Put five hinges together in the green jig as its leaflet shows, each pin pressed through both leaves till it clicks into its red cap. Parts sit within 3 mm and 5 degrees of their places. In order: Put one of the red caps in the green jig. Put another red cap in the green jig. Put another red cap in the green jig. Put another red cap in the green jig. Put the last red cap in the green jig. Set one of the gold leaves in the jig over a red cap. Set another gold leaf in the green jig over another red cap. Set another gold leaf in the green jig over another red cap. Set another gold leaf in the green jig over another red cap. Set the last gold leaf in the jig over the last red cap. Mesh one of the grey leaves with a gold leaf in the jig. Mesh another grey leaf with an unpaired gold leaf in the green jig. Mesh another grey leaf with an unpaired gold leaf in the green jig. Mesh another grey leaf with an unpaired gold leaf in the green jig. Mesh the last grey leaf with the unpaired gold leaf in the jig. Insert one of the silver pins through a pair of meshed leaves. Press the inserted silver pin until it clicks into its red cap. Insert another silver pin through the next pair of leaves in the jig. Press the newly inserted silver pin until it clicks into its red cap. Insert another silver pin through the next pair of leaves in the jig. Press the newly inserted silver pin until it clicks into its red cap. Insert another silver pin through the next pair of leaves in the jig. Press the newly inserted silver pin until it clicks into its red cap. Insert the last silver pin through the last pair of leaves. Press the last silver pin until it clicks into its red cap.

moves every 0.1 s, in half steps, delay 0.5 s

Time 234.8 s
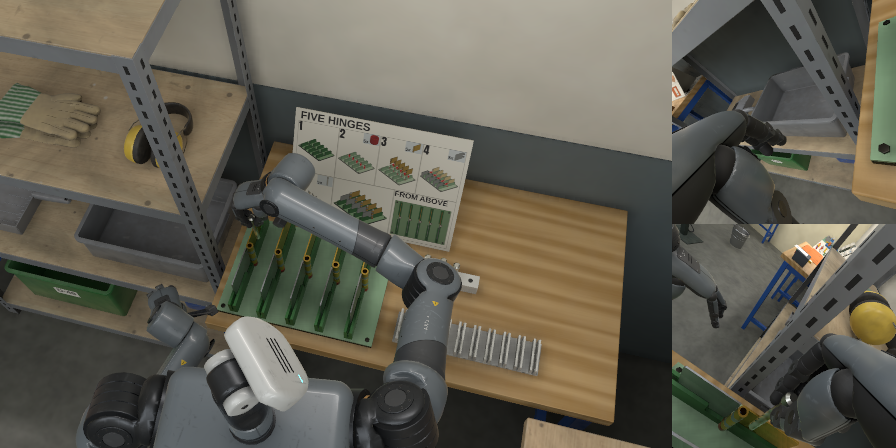C560 R445836445499600499404500527000t516540623i524557625m506551624r486543556e536795384 L399872405499600499546500411096t517513622i529394623m506393625r482393621e377836301

R482506485498500506500
R485508490
R490508498
R495510502
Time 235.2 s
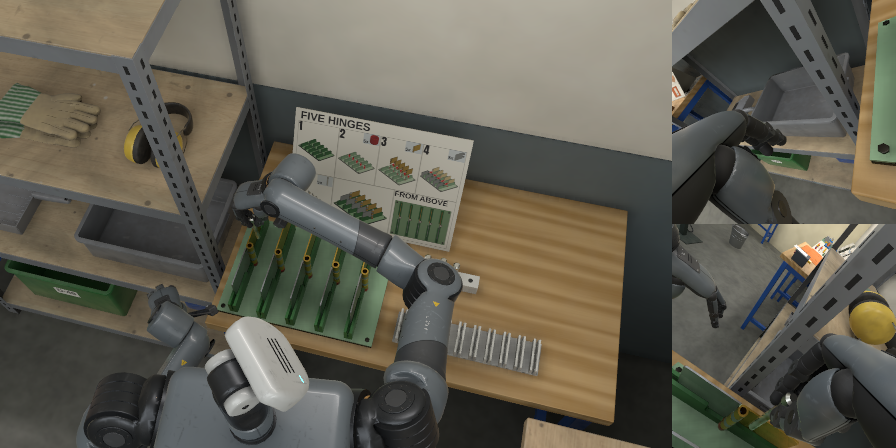C560 R444836445499600499404499527000t516540623i524557625m506551624r486543556e536795383 L399872405499600499546500411096t517513622i529394623m506393625r482393621e377836301

R496510505
R499512504
R500512500
R501510498
